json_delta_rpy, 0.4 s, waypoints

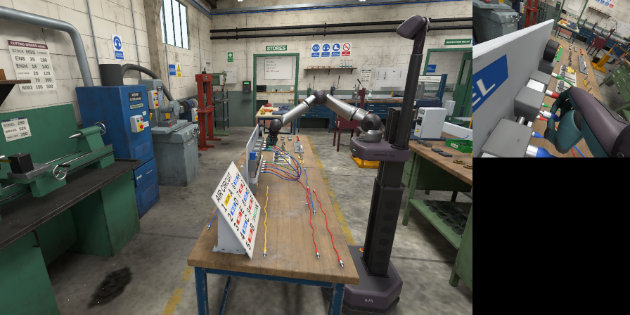R 692 -118 204, 30 -3 -95, -10 -99 0, 1, tips 16 35 106, 18 57 108, 7 45 63, -10 43 56, -22 42 51. Base. Camera 596 1656 709, 17 -94 -31, -99 -17 -2

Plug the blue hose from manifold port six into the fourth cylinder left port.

{"arm": {"position": {"x": 12.1, "y": 1.8, "z": 1.4}, "rotation": {"roll": 0.0, "pitch": -0.1, "yaw": 0.1}, "thumb": {"thumb_x": 5.2, "thumb_y": 26.2, "thumb_z": -18.0}, "index": {"index_x": 6.0, "index_y": -24.0, "index_z": -18.5}, "middle": {"middle_x": 0.0, "middle_y": 0.9, "middle_z": -0.9}, "ring": {"ring_x": -1.1, "ring_y": 0.7, "ring_z": -1.5}, "little": {"little_x": 0.0, "little_y": 0.1, "little_z": -0.7}}, "base": {"forward": 0.6, "left": 0.0, "turn_left": 0.0}}
